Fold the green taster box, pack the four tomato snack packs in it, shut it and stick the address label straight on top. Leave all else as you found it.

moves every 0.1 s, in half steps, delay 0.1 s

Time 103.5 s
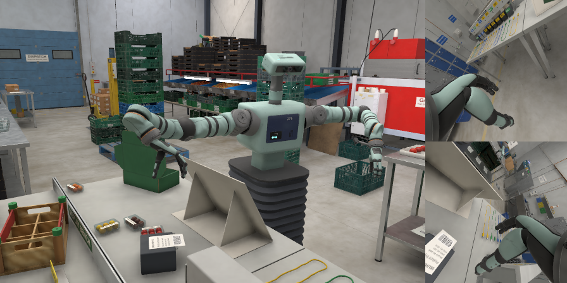C513 R459586499501595468600500501077t512494605i518585605m504584605e467563571 L680619607501600501514499599058t513496605i518425605m504426605e701567700

R417530552494518502500e459526554 Le500502496
R419534552494518502500e465534550
R421540552494520502500e465532556
R423544550494522502500e471534559
R425546552494522502500
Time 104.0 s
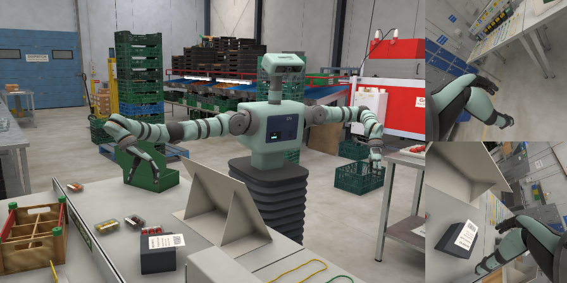C513 R436596512494592462598499483077t512494605i518585605m504584605e456571586 L680619607501600500514499599058t513496605i518425605m504426605e701567700

R427550554494522504500
R431554555494524504500
R435556555492526504500
R437558555492526506500
R441560555494526506500
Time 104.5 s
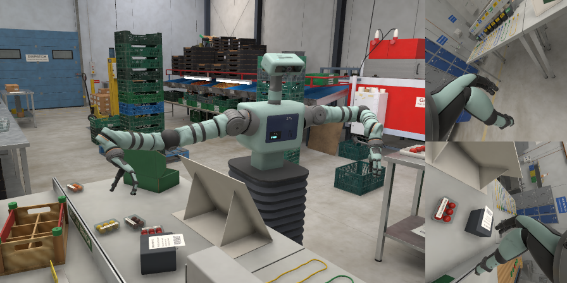C513 R416612526482589458592499460077t512494605i518585605m504584605e451583602 L680619607502600500514499599058t513496605i518425605m504426605e701567700

R445562555494528506500
R449564553492528506500
R453566556492530506500
R457568558492530508500
R463570558492530508500
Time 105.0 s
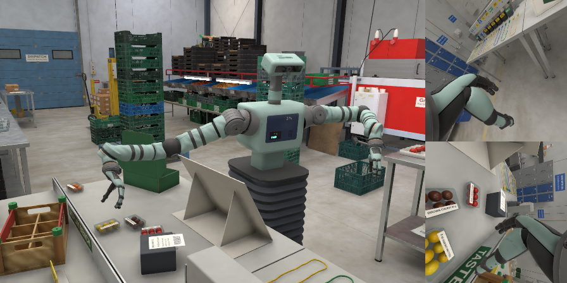C513 R401631542466585458577500437077t512494605i518585605m504584605e453596616 L680619607502600500514499599058t513496605i518425605m504426605e701567700

R469568555494530508500
R484540533496518506500
R497510510
R502498500500502500500
hold
